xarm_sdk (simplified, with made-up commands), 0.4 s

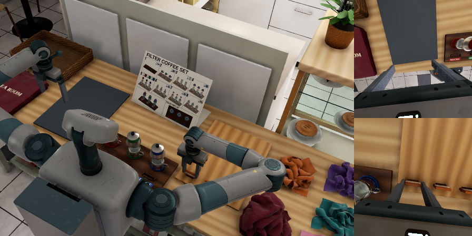R 462 -181 39, 0 0 -100, -5 -100 0, 55. L 423 543 236, 0 0 -100, 0 -100 0, 128. Base. Camera -389 -498 1381, 62 29 -73, 46 -89 3
right.set_servo_cartesian([462.3, -180.8, 39.2, 179.8, 0.0, -2.7])
right.set_gripper_position(368)
left.set_servo_cartesian([422.5, 543.2, 235.5, 179.9, 0.1, 0.1])
left.set_gripper_position(850)
base.move(0.0, 0.0, 0.0)

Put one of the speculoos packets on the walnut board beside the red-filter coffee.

right.set_servo_cartesian([460.5, -172.1, 109.3, 179.8, 0.0, -2.7])
right.set_gripper_position(348)
left.set_servo_cartesian([422.5, 543.3, 235.5, 179.9, 0.1, 0.1])
base.move(-0.1, 0.1, 0.0)
